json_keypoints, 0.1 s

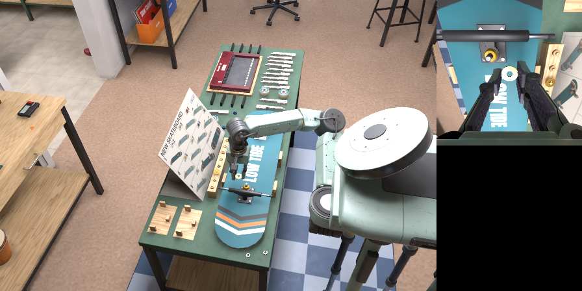R 570 -167 146, 1 -1 -100, 100 -1 1, 24. Base. Camera 336 786 1346, 21 -66 -72, -97 -24 -7
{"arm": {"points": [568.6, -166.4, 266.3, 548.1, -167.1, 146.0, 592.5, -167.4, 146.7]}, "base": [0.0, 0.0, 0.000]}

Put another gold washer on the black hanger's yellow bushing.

{"arm": {"points": [536.2, -160.0, 272.3, 520.5, -160.3, 152.3, 553.0, -160.5, 152.4]}}
